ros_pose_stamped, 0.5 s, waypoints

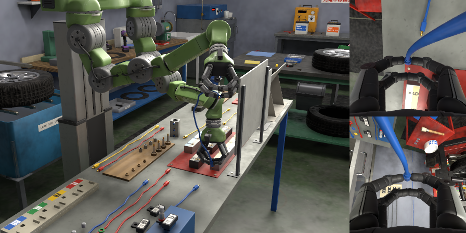R 673 -325 420, 32 -73 -60, 91 41 -1, 9, tips 17 -13 131, 18 12 130, -18 5 131, -18 -5 131. L 581 -98 67, 10 -17 -98, -99 -5 -9, 9, tips 19 12 131, 18 -13 131, -18 -5 129, -18 5 129. Base. Camera 1018 -1312 720, -42 84 -34, 89 45 1
right_pose: {position: {x: 0.6733, y: -0.3246, z: 0.4201}, orientation: {x: 0.483, y: 0.754, z: -0.246, w: 0.371}}
right_gripper: {position: 0.0092}
right_thumb: {thumb_x: 0.0170, thumb_y: -0.0133, thumb_z: 0.1309}
right_index: {index_x: 0.0184, index_y: 0.0119, index_z: 0.1302}
right_middle: {middle_x: -0.0184, middle_y: 0.0047, middle_z: 0.1308}
right_ring: {ring_x: -0.0184, ring_y: -0.0046, ring_z: 0.1306}
left_pose: {position: {x: 0.5811, y: -0.0977, z: 0.0665}, orientation: {x: 0.719, y: -0.688, z: 0.094, w: 0.026}}
left_gripper: {position: 0.0089}
left_thumb: {thumb_x: 0.0185, thumb_y: 0.0123, thumb_z: 0.1307}
left_index: {index_x: 0.0184, index_y: -0.0127, index_z: 0.1308}
left_middle: {middle_x: -0.0184, middle_y: -0.0048, middle_z: 0.1287}
left_ring: {ring_x: -0.0184, ring_y: 0.0050, ring_z: 0.1289}
base: {forward: 0.0000, left: 0.0000, turn_left: 0.000}

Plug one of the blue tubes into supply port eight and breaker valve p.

right_pose: {position: {x: 0.6521, y: -0.3322, z: 0.3468}, orientation: {x: 0.684, y: 0.682, z: -0.186, w: 0.180}}
right_gripper: {position: 0.0000}
right_thumb: {thumb_x: 0.0181, thumb_y: 0.0066, thumb_z: 0.1163}
right_index: {index_x: 0.0184, index_y: -0.0157, index_z: 0.1080}
right_middle: {middle_x: -0.0184, middle_y: -0.0243, middle_z: 0.1056}
right_ring: {ring_x: -0.0184, ring_y: 0.0236, ring_z: 0.1047}
left_pose: {position: {x: 0.5569, y: -0.0539, z: 0.0905}, orientation: {x: 0.788, y: -0.604, z: 0.111, w: 0.046}}
left_gripper: {position: 0.0000}
left_thumb: {thumb_x: 0.0184, thumb_y: -0.0074, thumb_z: 0.1161}
left_index: {index_x: 0.0184, index_y: 0.0173, index_z: 0.1073}
left_middle: {middle_x: -0.0184, middle_y: 0.0193, middle_z: 0.1077}
left_ring: {ring_x: -0.0184, ring_y: -0.0193, ring_z: 0.1076}
base: {forward: -0.0001, left: 0.0000, turn_left: 0.000}
